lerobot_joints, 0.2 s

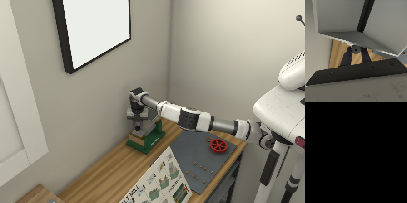R joints -50 102 115 58 66 76 -140, 846 273 164, 0 0 -100, -67 -74 -1, 26. Torso joints 677. Base. Camera -269 1091 1432, 61 -50 -62, -63 -78 1
{"j1.pos": -50.4, "j2.pos": 102.1, "j3.pos": 114.6, "j4.pos": 58.1, "j5.pos": 66.4, "j6.pos": 76.2, "j7.pos": -140.3, "grip.pos": 24, "t1.pos": 676.8, "forward.pos": 0.0, "left.pos": 0.0, "turn_left.pos": 0.0}

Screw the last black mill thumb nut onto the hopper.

{"j1.pos": -50.4, "j2.pos": 101.8, "j3.pos": 114.8, "j4.pos": 58.0, "j5.pos": 66.5, "j6.pos": 75.9, "j7.pos": -140.3, "grip.pos": 0, "t1.pos": 676.8, "forward.pos": -0.2, "left.pos": 0.2, "turn_left.pos": 0.0}
